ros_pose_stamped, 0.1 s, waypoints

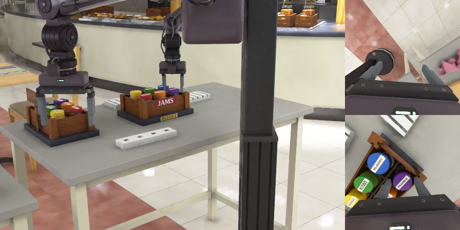R 209 -444 109, 0 0 -100, -100 4 0, 63. L 400 422 244, 0 0 -100, 100 -2 0, 110. Base. Camera 45 1484 586, 8 -95 -29, -100 -8 -2
right_pose: {position: {x: 0.2094, y: -0.4444, z: 0.1088}, orientation: {x: 0.692, y: -0.722, z: 0.000, w: 0.001}}
right_gripper: {position: 0.0626}
left_pose: {position: {x: 0.4004, y: 0.4220, z: 0.2441}, orientation: {x: -0.714, y: -0.700, z: 0.001, w: 0.000}}
left_gripper: {position: 0.1100}
base: {forward: 0.0000, left: 0.0000, turn_left: 0.000}

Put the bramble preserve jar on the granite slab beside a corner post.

right_pose: {position: {x: 0.2093, y: -0.4445, z: 0.1089}, orientation: {x: 0.692, y: -0.722, z: 0.004, w: 0.000}}
right_gripper: {position: 0.0625}
left_pose: {position: {x: 0.4008, y: 0.4226, z: 0.2437}, orientation: {x: -0.714, y: -0.700, z: 0.001, w: 0.000}}
base: {forward: -0.0004, left: -0.0001, turn_left: 0.000}
